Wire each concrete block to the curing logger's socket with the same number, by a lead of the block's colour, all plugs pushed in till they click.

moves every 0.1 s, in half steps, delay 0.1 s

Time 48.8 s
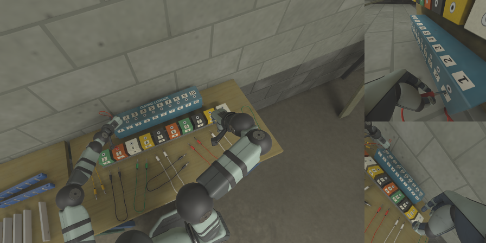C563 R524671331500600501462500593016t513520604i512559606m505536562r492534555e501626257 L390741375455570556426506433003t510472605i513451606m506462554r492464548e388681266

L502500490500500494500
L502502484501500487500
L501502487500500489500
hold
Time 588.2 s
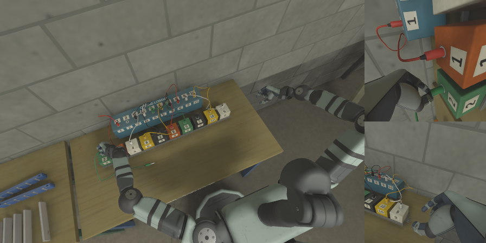C563 R588713389444582486476500597016t513520604i512559605m506537563r492534555e637639313 L370754332428563472539503408000t510466602i514455604m506462553r492464547e440694265

L503510497
L504498500
L504494500
L505494498
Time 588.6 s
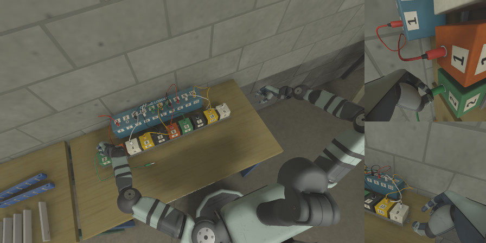C563 R587713389444582486476500597016t513520604i512559605m506537563r492534555e637639313 L370754332429564471538500408000t512467603i515457604m506462553r492464547e439692264

hold
hold
L508496501
Lt502487495i502513494m500500501
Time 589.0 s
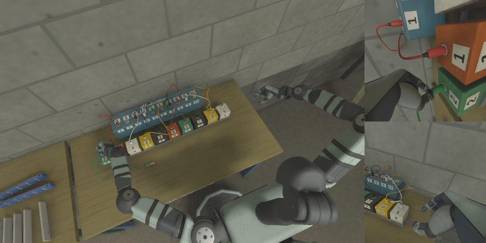C563 R587713389444582486476500597016t513520604i512559605m506537563r492534555e637639312 L370754332429564471538500407000t513465603i515457604m506462553r492464547e439692264

L507494503t501498499i500502499m500501504r500501503
Lt500510501i499489501m499501507r500500506
L507496503t500515502i499484502m499501508r500502508
Lt500515501i498483501
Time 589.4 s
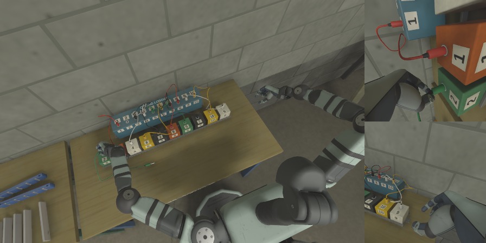C563 R587713389444582486476500597016t513520604i512559605m506537563r492534555e637639312 L370753333429564471538500407003t513472604i514449605m505463559r492465552e439691264

Lt500509501i499491501m500501503
L503492497t500503500m500500502
L512482498i500501500e496502494
L522472500e497494492
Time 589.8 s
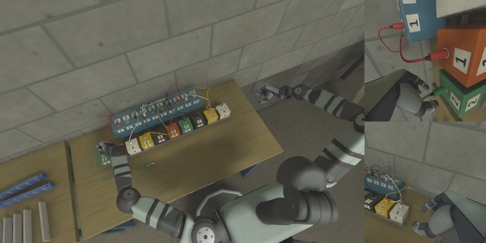C563 R587713389444582486476500597016t513520604i512559605m506537563r492534555e637639312 L371752333429564471538500407016t513481604i513440605m505464562r492466555e439691263

L531466498
L536464497503500493500
L540466493507500483500
L544472488509502473500
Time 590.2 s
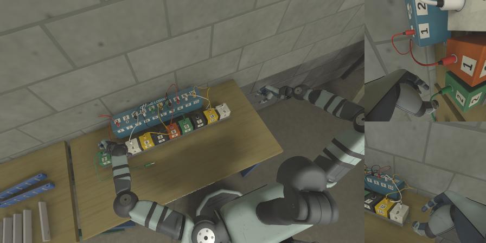C563 R587713389444582486476500597016t513520604i512559605m506537563r492534555e637639313 L378745333432568472538500407016t513481604i513441605m505464563r492466555e438687259

L545476486511502468500
L545482484513502464500
L546486482513502462500
L545492480511502461500
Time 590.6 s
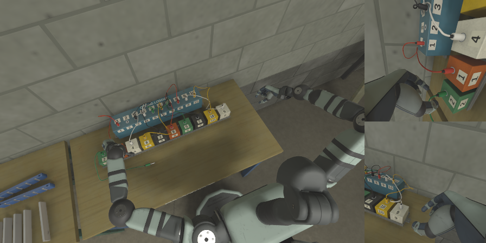C563 R587713389444582486476500597016t513520604i512559605m506537563r492534555e637639313 L390742329454587481536499407016t513481604i513441605m505464563r492466555e436685251

L544496481511504463500
L544502481513504464500
L543506479513502464500
L541510478513502464500
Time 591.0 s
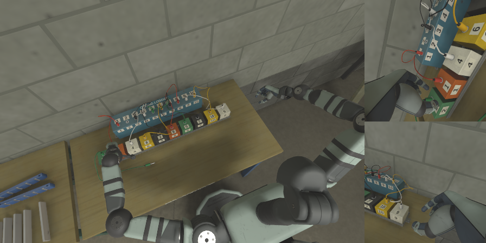C563 R587713389444582486476500597016t513520604i512559605m506537563r492534555e637639313 L398743326476596489534498406016t513481604i513441605m505464563r492466555e435686244

L541514478513504464500
L541520480513504464500
L538522481511502463500
L535526482511502463500
